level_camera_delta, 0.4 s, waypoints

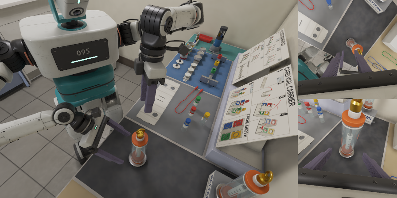R -46 607 280, 73 68 -10, -13 0 -99, 110. L 29 402 345, -1 99 -15, 24 -14 -96, 50. Base. Camera 1514, 7 74 67, 100 -10 0

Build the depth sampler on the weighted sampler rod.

R483473502500500500500 L505496530495500502500 B500500500
